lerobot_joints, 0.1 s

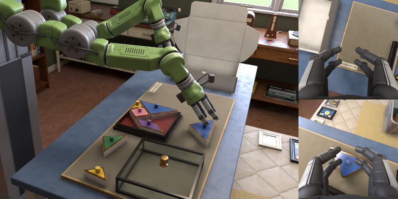R joints -15 53 16 21 22 -60 96, 817 23 91, 58 24 -78, 38 -92 0, 34, tips 18 -25 147, 18 25 147, -18 25 147, -18 -25 147. L joints 14 -16 79 62 138 122 -132, 569 319 162, 42 10 -90, 24 -97 0, 34, tips 18 25 146, 18 -25 147, -18 -25 147, -18 25 147. Torso joints 737. Base. Camera 934 -919 620, -31 83 -46, 92 38 6
{"right_j1.pos": -15.1, "right_j2.pos": 53.0, "right_j3.pos": 16.0, "right_j4.pos": 20.8, "right_j5.pos": 21.9, "right_j6.pos": -59.5, "right_j7.pos": 96.3, "right_grip.pos": 27, "right_thumb_x.pos": 18.4, "right_thumb_y.pos": -25.1, "right_thumb_z.pos": 146.8, "right_index_x.pos": 18.4, "right_index_y.pos": 24.8, "right_index_z.pos": 146.6, "right_middle_x.pos": -18.4, "right_middle_y.pos": 24.8, "right_middle_z.pos": 146.6, "right_ring_x.pos": -18.4, "right_ring_y.pos": -24.9, "right_ring_z.pos": 146.6, "left_j1.pos": 14.0, "left_j2.pos": -16.1, "left_j3.pos": 78.8, "left_j4.pos": 61.8, "left_j5.pos": 137.9, "left_j6.pos": 122.2, "left_j7.pos": -132.3, "left_grip.pos": 27, "left_thumb_x.pos": 18.4, "left_thumb_y.pos": 25.3, "left_thumb_z.pos": 146.4, "left_index_x.pos": 18.4, "left_index_y.pos": -24.8, "left_index_z.pos": 146.6, "left_middle_x.pos": -18.4, "left_middle_y.pos": -24.9, "left_middle_z.pos": 146.6, "left_ring_x.pos": -18.4, "left_ring_y.pos": 24.9, "left_ring_z.pos": 146.7, "t1.pos": 737.0, "forward.pos": 0.0, "left.pos": 0.0, "turn_left.pos": 0.0}

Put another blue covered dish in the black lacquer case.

{"right_j1.pos": -15.1, "right_j2.pos": 53.5, "right_j3.pos": 15.1, "right_j4.pos": 20.6, "right_j5.pos": 21.8, "right_j6.pos": -58.8, "right_j7.pos": 96.0, "right_grip.pos": 25, "right_thumb_x.pos": 18.4, "right_thumb_y.pos": -22.1, "right_thumb_z.pos": 146.8, "right_index_x.pos": 18.4, "right_index_y.pos": 21.9, "right_index_z.pos": 146.7, "right_middle_x.pos": -18.4, "right_middle_y.pos": 21.9, "right_middle_z.pos": 146.7, "right_ring_x.pos": -18.4, "right_ring_y.pos": -22.0, "right_ring_z.pos": 146.6, "left_j1.pos": 14.0, "left_j2.pos": -16.1, "left_j3.pos": 78.8, "left_j4.pos": 61.8, "left_j5.pos": 137.9, "left_j6.pos": 122.2, "left_j7.pos": -132.3, "left_grip.pos": 27, "left_thumb_x.pos": 18.4, "left_thumb_y.pos": 25.4, "left_thumb_z.pos": 146.4, "left_index_x.pos": 18.4, "left_index_y.pos": -25.1, "left_index_z.pos": 146.6, "left_middle_x.pos": -18.4, "left_middle_y.pos": -25.0, "left_middle_z.pos": 146.5, "left_ring_x.pos": -18.4, "left_ring_y.pos": 24.4, "left_ring_z.pos": 146.3, "t1.pos": 737.0, "forward.pos": -0.2, "left.pos": -0.2, "turn_left.pos": 0.0}
